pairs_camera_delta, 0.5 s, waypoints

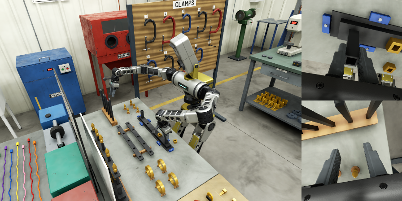R -341 -53 1673, -25 90 36, -52 -44 74, 40. L 109 255 1334, 22 77 60, -51 -44 74, 20. Base. Camera 1019, -4 -84 -53

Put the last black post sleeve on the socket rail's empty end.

R: position x=+0 y=+0 z=+0 | L: position x=+0 y=+1 z=+1 rotation rx=+0.0 ry=+0.0 rz=+0.1 grip=+15 | base forward=+0 left=+0 turn_left=+0.0
